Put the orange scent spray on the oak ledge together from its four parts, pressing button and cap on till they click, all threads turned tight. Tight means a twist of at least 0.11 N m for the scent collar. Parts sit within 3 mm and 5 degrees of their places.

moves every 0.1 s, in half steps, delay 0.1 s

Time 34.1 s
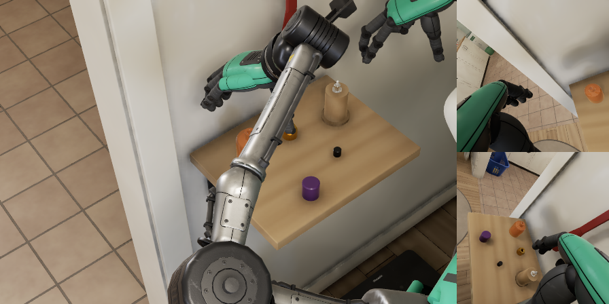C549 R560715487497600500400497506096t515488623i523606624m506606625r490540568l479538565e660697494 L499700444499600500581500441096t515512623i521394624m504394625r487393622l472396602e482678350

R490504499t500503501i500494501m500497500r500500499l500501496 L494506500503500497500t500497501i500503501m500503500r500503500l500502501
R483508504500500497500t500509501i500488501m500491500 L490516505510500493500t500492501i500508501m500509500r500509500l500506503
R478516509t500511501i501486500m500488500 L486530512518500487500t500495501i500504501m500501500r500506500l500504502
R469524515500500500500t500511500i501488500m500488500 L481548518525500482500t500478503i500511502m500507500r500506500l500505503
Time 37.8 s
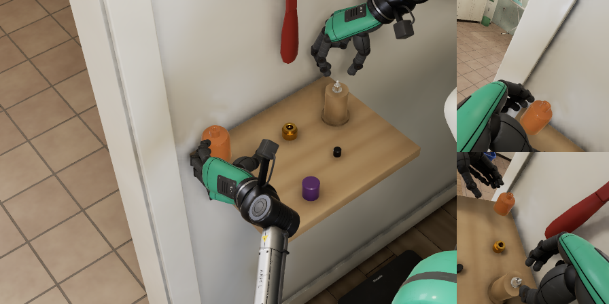C549 R538743511494600501401494512030t515525624i524569626m506570625r490540566l479539559e644711502 L487755473514542590599500485082t515502624i521405625m504405625r488404622l472403606e496751341

L503504508501458499500
L503506508500458500500e542532582
L503506508500458500500
L502506510500458500500
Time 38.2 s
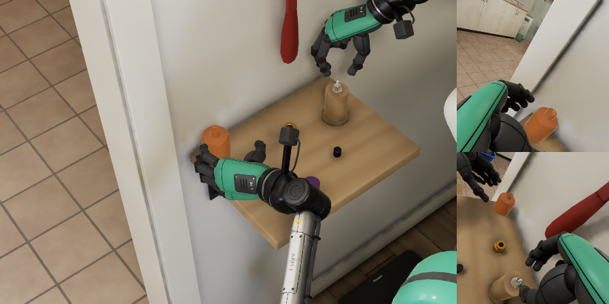C549 R538743511494600501401494512030t515525624i524569626m506570625r490540566l479539559e644711502 L487756474487542590599500514082t515502624i521405625m504405625r488404622l472403606e503758351

L502506510500460500500
L502504510500460500500
L500504508500460500500e543498589
L500504508501464499500
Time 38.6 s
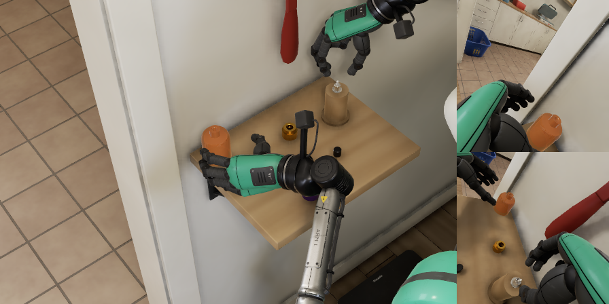C549 R538743511494600501401494512030t515525624i524569626m506570625r490540566l479539559e644711502 L487756475463542583591500541082t515502624i521405625m504405625r488404622l472403606e510761364

L499504507500472500500
L497506503499484499500
L497504500
hold
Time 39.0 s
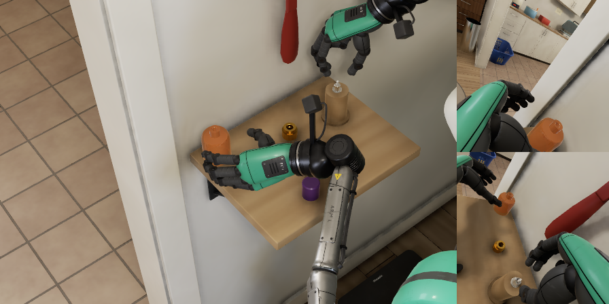C549 R538743511494600501401494512030t515525624i524569626m506570625r490540566l479539559e644711502 L487756476447542574581500558082t515502624i521405625m504405625r488404622l472403606e515760374

L497504500500500500500
hold
Ri500499500m500499500 Lt500498500i500502500
R493506502t500502500i500498500m500498500 L492512506t500494500i500506500m500505500r500505500l500504502
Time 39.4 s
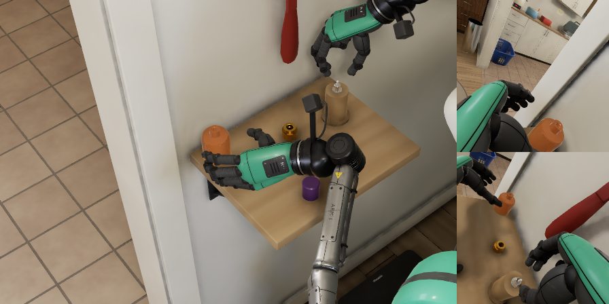C549 R538743511494600501401494512030t515525624i524569626m506570625r490540566l479539559e644711502 L487756476446542573581500559082t515502624i521405625m504405625r488404622l472403606e515760374

R492510500t500508499i500495499m500496499r500500499l500500499 L484524515t500494500i500506500
R490516502t500502500i500497500m500498500r500500499l500499500 L474534525t500494500i500506500m500505500r500505500l500504502
R490522502t500503499i500497499m500498499 L469536534t500494500i500506500m500505500r500505500l500504501
R493526502t501513496i499493498m500493498r500500498l500500498 L467532535t500494500i500506500m500505500r500505500l500504501
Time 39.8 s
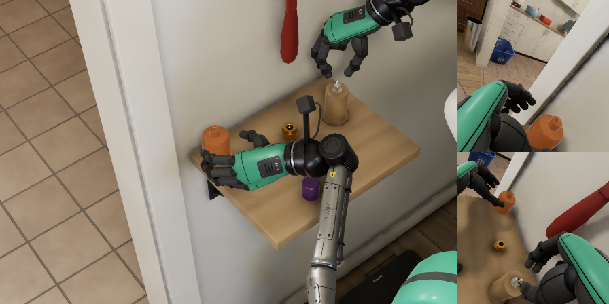C549 R538745511494600501401494512022t515529624i524565625m506566625r490540565l479539559e643711502 L484760480446542573581500559068t515494624i521412625m504410625r488410622l472408608e516760375

R493528499t500502500i500499500m500499500r500500501l500501500 L470528535t500495500i500506500m500505500r500505500l500504500e506476544
R494528500t501508498i499496499m500496499r500500499l500501499 L477522528t500495500i500505500m500505500r500505500l500501499e497472541
R493528499t499493502i501504501m500502501r500500501l500500501 L482516519t499500500i500505500m500505500r500505500l499499499e496474534
R494524500i501503501r500500501 L488512510i500505500m500505500r500505500l499497498e503484527
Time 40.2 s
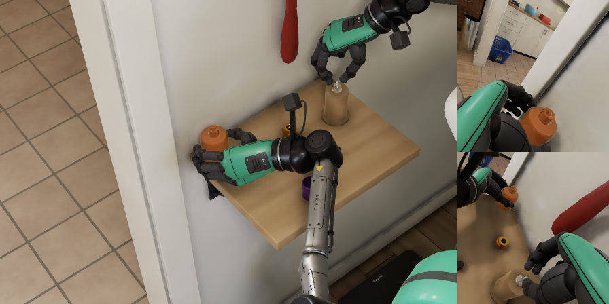C549 R538750511494600501401494512010t516537622i523561624m506562624r490540565l478540558e644712502 L479765486446542573581500559055t515489624i521420625m504417625r488416622l474417611e515756381

R494518497 Lt500502500i500505500m500505500r500505500l499497498
R496512499t500497501m500501501 Li500505500m500505500r500505500l499497498
Li500504500m500505500r500505500l499492498
Li500499500m500505500r500505500
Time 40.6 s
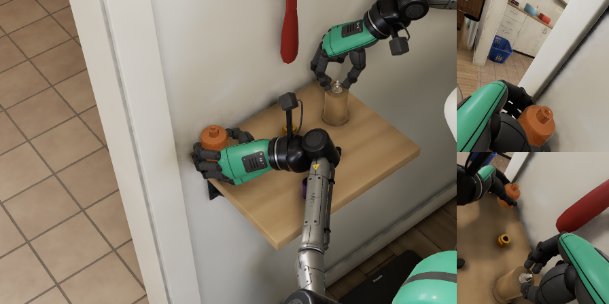C549 R538752511494600501401494512020t515529624i524564625m506565625r490540566l478539559e644712502 L478765487446542573581500559051t515490624i521425625m504423625r488423622l474417611e514755382

R493504499 Li500498500m500505500r500505500
Lt500492500i500503500m500501499r500506500
Lt501480499i500510499m500503499r500504500
Lt502470495i500514497m500506498r500503499l500501500
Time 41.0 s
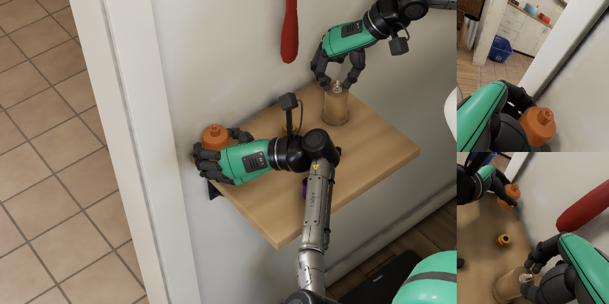C549 R538752511494600501401494512021t515529624i524564625m506565625r490540566l478539559e644712502 L478765487446542573581500559047t516489624i521428625m504426625r488427622l473410609e514755382

L497506500t501470494i500513497m500508498r500505499
R494506497 L494508500t501470493i499516496m500510497l500502500
Lt500471494m500511497l500502501
Ll500502501
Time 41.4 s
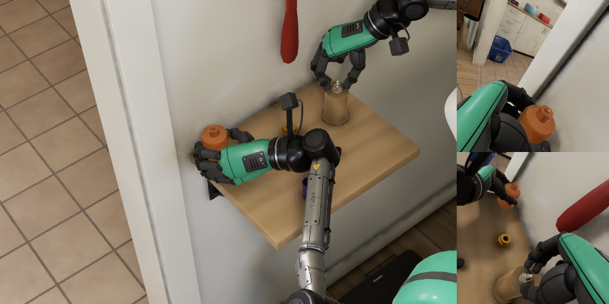C549 R538753511494600501401494512021t515529624i524564625m506565625r490540566l478539559e644712502 L478765487446542573581500559045t517486624i521427625m504426625r487427622l473412609e514755382

hold
Ll500499500
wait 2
R493508499
Lt499471494m501510498
R494510500
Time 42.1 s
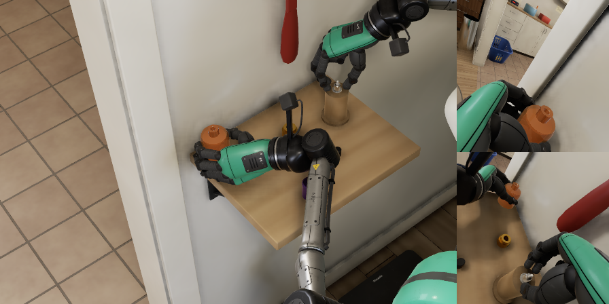C549 R538753511494600501401494512021t515529624i524564625m506565625r490540566l478539559e644712502 L478765487446542573581501559045t516487624i521428625m504426625r487427622l473412610e514755382

R494508500
R493502499 L496502499
R493502499
Lt498471494m500510497r501506498
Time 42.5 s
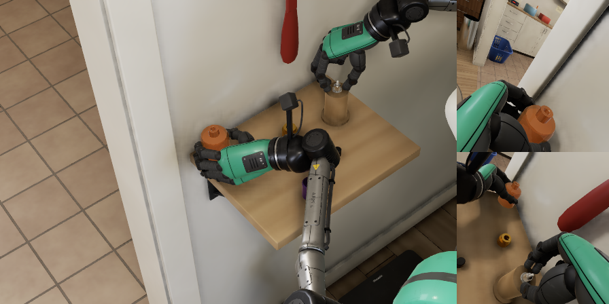C549 R538753511494600501401494512020t515529624i524564625m506565625r490540566l478539559e644712502 L478765487446542573581500559045t516487624i521428625m505426626r487427622l473412610e514755382

L497504500
hold
hold
Rt500501500m500499500
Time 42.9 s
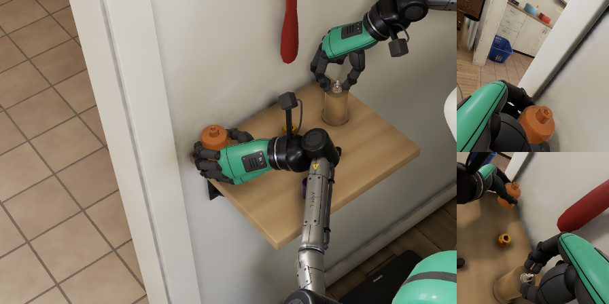C549 R538753511494600501401494512020t515529624i524564625m506565625r490540566l478539559e644712502 L478765487446542573581500559045t515487624i521428625m504426626r488427622l473412610e514755382

R494502500t500505500i500495500m500495500
R494500500m500495500
Rt500505500i500495500m500495500 Lr501505499
R494502497t500504500i500495500m500495500
Rt500504500i500495500m500495500
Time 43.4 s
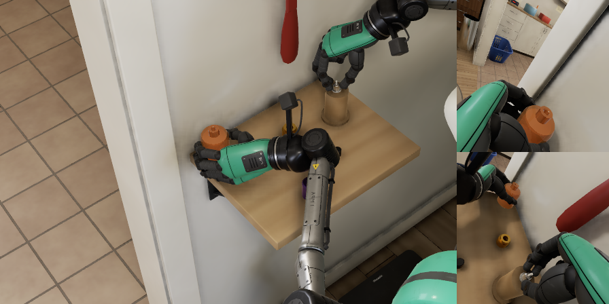C549 R538753511494600501401494512011t515534624i524559625m506559626r490540566l478539559e644712502 L478765487446542573581500559045t515487624i521428625m504426626r488427622l473412610e514755382

Rt500501500i500494500m500494500
Rt500499500i499499500m500494500
Rt501506498i499497499m500499499r500500499
Rt501512496i499497498m500499498r500500497l501500498
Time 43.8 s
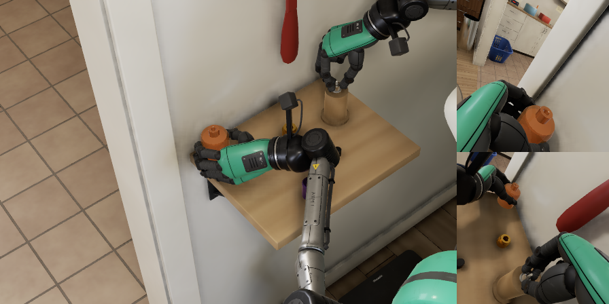C549 R538752511494600501401494512006t515534625i524555626m506553626r490540566l478539559e644712502 L478765487446542573581500559045t515487624i521428625m504426626r488426622l473412610e514755382

R494498500t501509498m500501499 L497502497500504500500
R496486499m500499499r500500497l501500497 L500498494500512500500
R494466497t501506499r500500497 L504498487500524500500
R494446497r500500497l500500498 L509500478500534500500
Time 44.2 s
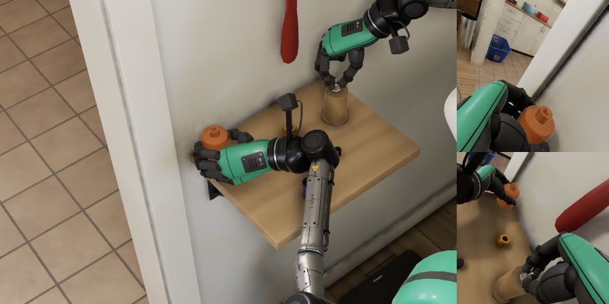C549 R538750511494600501401494512004t515537624i524557626m507555625r490540562l479539556e644712502 L478765487450542576584500555045t514486624i521428625m504426626r488426622l473412610e512756377

R493436496 L514504470500540500500
R494438497t501506498r500501498l500501498 L518504465501540501500e470506432
R494452497 L523504464501542501500e470500432
R494468500 L524504465500542500500e472494433
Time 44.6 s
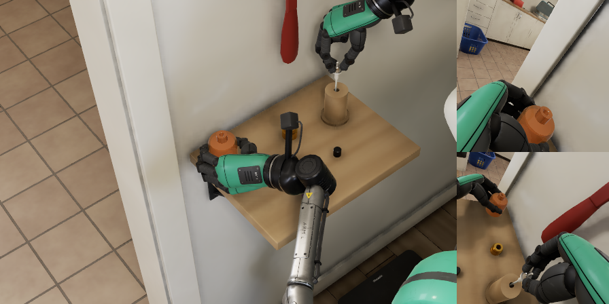C549 R538739511494600501401494512004t515537625i524556626m507555625r490540560l479540554e642711503 L482765482469541586594501534045t514486624i521428625m504426626r488426622l473412610e506757365

R487484491499498499500r500501499 L525504464500542500500e475490436
R472490474499494499500 L524504465500542500500e475484439
R456496454500492497500 L523506464500542500500e475480442
R441498437501492499500 L521504465500542500500t501471494e475474447
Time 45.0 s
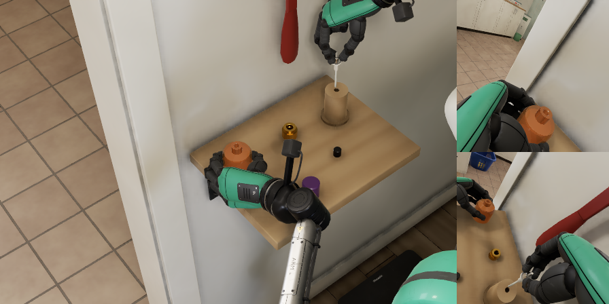C549 R536734509494600500401494511004t515537624i524556626m507555625r490541559l479540554e638712504 L488764476494541591600501506045t514486624i521428625m504426626r488426622l473412610e500755348

R433500428500492500500 L521504465500542500500e477470451
R430500425500490500500 L521502468501542499500e477466457
R430500425500490500500 L519504471500540500500
R432500426500492500500 L513506477500536500500
